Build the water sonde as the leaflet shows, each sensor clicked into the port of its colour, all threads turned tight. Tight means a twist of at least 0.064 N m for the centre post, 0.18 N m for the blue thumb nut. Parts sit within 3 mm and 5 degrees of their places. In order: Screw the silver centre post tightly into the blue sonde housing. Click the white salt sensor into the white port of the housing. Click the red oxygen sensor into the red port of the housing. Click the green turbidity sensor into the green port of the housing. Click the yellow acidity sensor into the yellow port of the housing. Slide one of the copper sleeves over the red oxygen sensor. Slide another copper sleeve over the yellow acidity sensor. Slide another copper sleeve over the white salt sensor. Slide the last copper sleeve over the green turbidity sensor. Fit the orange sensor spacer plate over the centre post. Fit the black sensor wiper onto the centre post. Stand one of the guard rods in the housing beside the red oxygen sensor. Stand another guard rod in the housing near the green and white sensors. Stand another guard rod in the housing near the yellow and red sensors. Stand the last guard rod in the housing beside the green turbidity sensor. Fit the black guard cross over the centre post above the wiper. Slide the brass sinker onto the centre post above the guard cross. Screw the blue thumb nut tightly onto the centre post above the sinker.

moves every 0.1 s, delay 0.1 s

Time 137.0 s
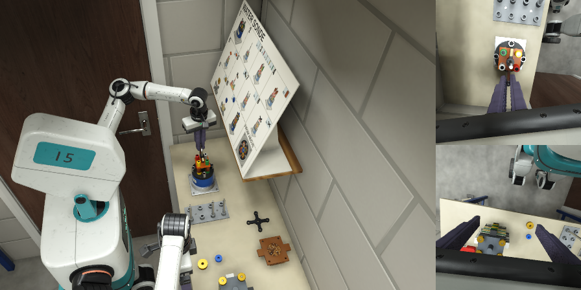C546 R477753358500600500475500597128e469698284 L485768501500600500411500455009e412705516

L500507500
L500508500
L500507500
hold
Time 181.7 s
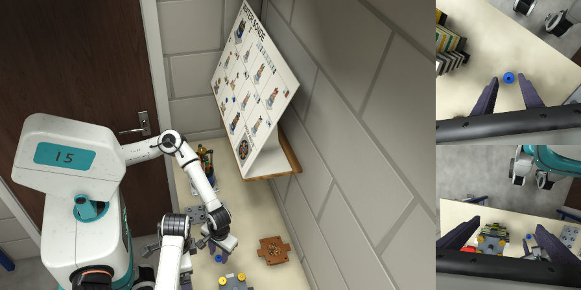C546 R477753358500600500475500597128e468698284 L504811399500600500421500561046e464715456

L499513500
L500510500500500500460
L500506500500500500460
L500502500500500500460
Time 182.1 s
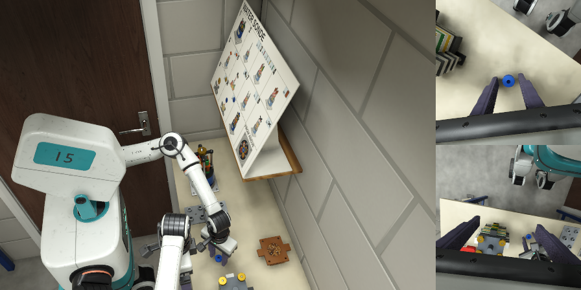C546 R477753358500600500475500597128e468698284 L504815398500600500421500561046e465717455

hold
L500500500500500500467
hold
L500498501500499500500
L498490509500494500500
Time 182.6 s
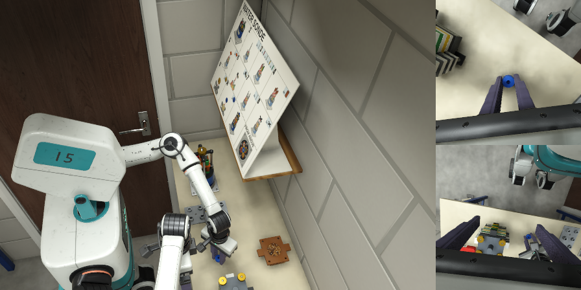C546 R477753358500600500475500597128e468698284 L504815399500600500421500561025e465717455

L496481519500487500500e492480515
L494474529500478500500e487473523
L492470536500471501500e483472528
L492469538500468501500
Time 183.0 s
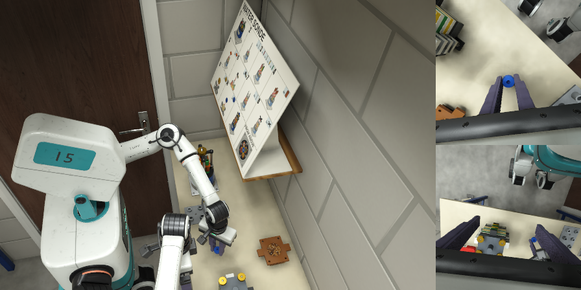C546 R477753358500600500475500597128e468698284 L502806408501600500408501539025e460706465

L493469536501467501500
L494469532501466501500
L495470529500466501500
L496470527500466500500e478477512
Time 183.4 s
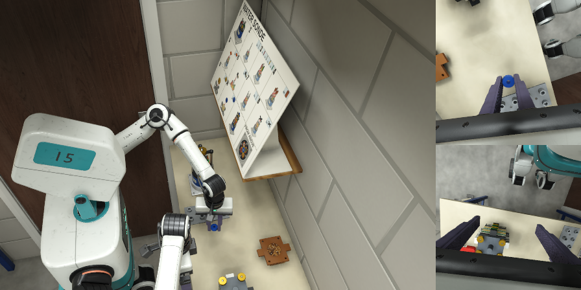C546 R477753358500600500475500597128e468699284 L500792424500600500401500488025e450696475

L496469526501465500500
L496470525501465500500
L496472527500465501500e482491516
L495475530500465501500e483498523
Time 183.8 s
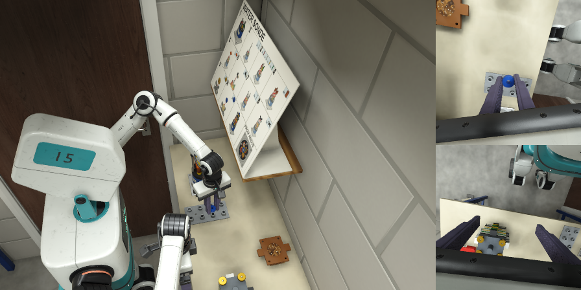C546 R477753358500600500475500597128e468699284 L498779435500600500421500439025e441688481

L495477531501466500500e483501523
L494480532501466500500e483503523
L494481533500465500500e482501521
L493482535500465500500e481502521
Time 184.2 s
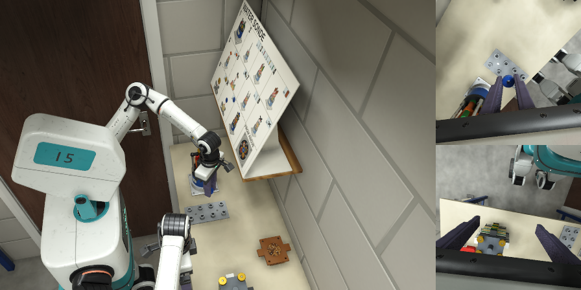C546 R477753358500600500475500597128e468698284 L495769449500600500463500407025e432689492

L493483536501466501500e482507521
L493483538501466501500e482507520
L492483539500466500500e481507519
L491483542501467500500e480507518
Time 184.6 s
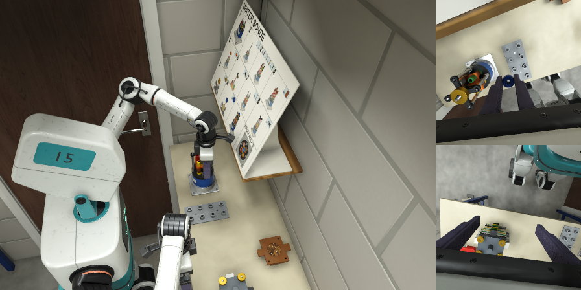C546 R477753358500600500475500597128e468699284 L492761466500600499515499401025e424692501

L491484543501468500500
L491486542501471500500
L492489538501476501500
L494496527500484501500e492508510
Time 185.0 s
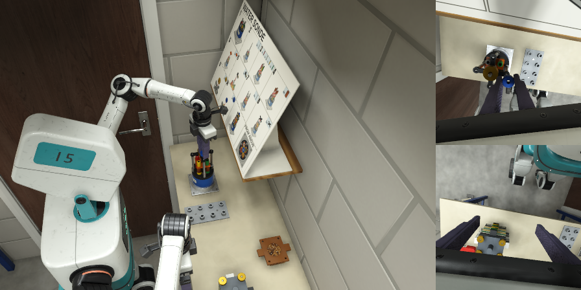C546 R477753358500600500475500597128e468699284 L488754484500600500558499419025e416693507

L497502516500492500500e496510509
L499503508501497500500e498506505
hold
L500500499
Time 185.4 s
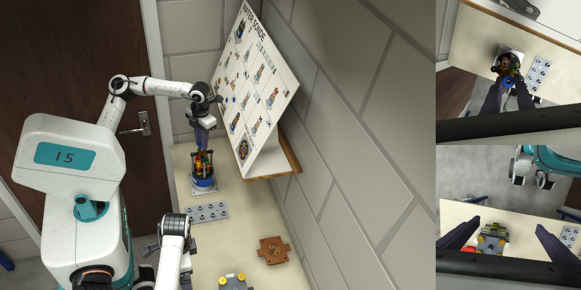C546 R477753358500600500475500597128e468698284 L487754491500600500568500426025e415696509

hold
hold
L500502500
L500505500
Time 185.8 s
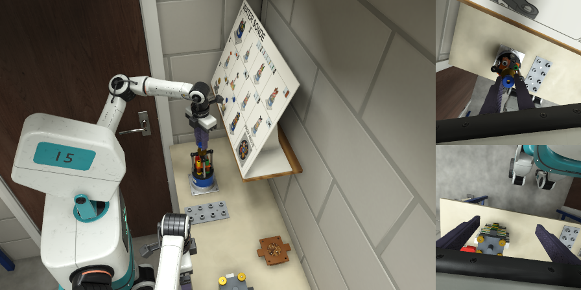C546 R477753358500600500475500597128e469698284 L487754491500600500567500426025e415696509

L500506500
L500506500
L500507500
L500508500
